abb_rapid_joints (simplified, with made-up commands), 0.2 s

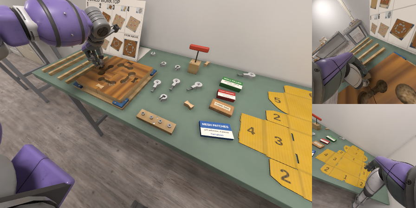R joints 118 117 -38 127 107 -93 26, 277 -417 283, 0 0 -100, 99 -17 0, 96, tips 15 -12 123, 21 106 124, 4 106 125, -13 107 122. L joints 141 67 -120 82 62 -87 102, 524 545 58, -1 1 -100, -7 -100 -1, 14, tips 15 -32 124, 24 -61 125, 7 -60 126, -10 -42 56. Torso joints 353. Base. Head 28 49. Camera 177 37 379, 58 31 -76, 47 -88 0
T_ROB_R: MoveAbsJ [117.9,117.0,-37.9,127.0,106.9,-92.9,25.9], v10, fine, tool0;
T_ROB_R: g_MoveTo 96.0;
T_ROB_R: Set_thumb [15.0,-12.1,123.0];
T_ROB_R: Set_index [21.1,105.7,124.2];
T_ROB_R: Set_middle [4.0,106.4,125.3];
T_ROB_R: Set_ring [-12.5,106.8,121.6];
T_ROB_L: MoveAbsJ [141.1,67.3,-119.6,81.8,62.2,-86.9,102.0], v10, fine, tool0;
T_ROB_L: g_MoveTo 13.5;
T_ROB_L: Set_thumb [14.7,-32.1,124.3];
T_ROB_L: Set_index [23.7,-61.4,125.4];
T_ROB_L: Set_middle [6.7,-59.9,125.7];
T_ROB_L: Set_ring [-10.2,-41.6,55.9];
Set_torso [352.6];
Set_base [0.0,0.0,0.0];
Set_head [28.1,49.1];

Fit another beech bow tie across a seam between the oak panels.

T_ROB_R: Set_thumb [14.9,-12.0,123.1];
T_ROB_R: Set_index [21.1,105.6,124.3];
T_ROB_R: Set_middle [3.9,106.3,125.3];
T_ROB_R: Set_ring [-12.6,106.7,121.6];
T_ROB_L: MoveAbsJ [141.2,67.3,-119.6,81.8,62.2,-87.0,101.9], v10, fine, tool0;
T_ROB_L: g_MoveTo 25.8;
T_ROB_L: Set_thumb [14.7,-24.2,124.3];
T_ROB_L: Set_index [23.7,-69.4,125.4];
T_ROB_L: Set_middle [6.7,-69.9,125.7];
T_ROB_L: Set_ring [-10.2,-40.6,59.9];
Set_base [0.0,0.2,0.0];
